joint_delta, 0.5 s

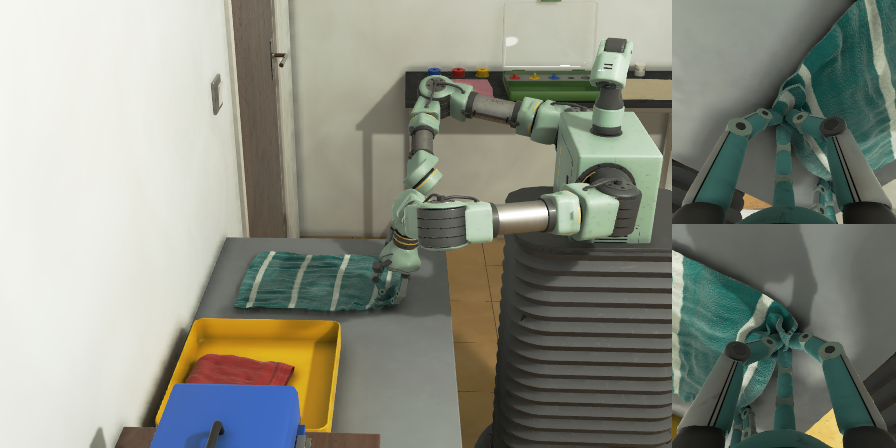R joints 100 23 -118 115 -127 78 80, 470 -92 817, 21 -2 -98, -97 13 -21, 6, tips 0 -9 147, 10 7 147, -9 7 147. L joints 95 25 -111 110 -128 81 59, 491 81 818, 21 -3 -98, 97 -11 21, 7, tips 0 11 147, 9 -5 148, -11 -7 147. Torso joints 299. Base. Camera 445 1838 1891, 9 -89 -45, -100 -8 -2

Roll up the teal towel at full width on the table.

R505503510477554502453531t500531479i465479468m534479467 L507495506473551510452530t500470480i465520467m536522468 B500500500
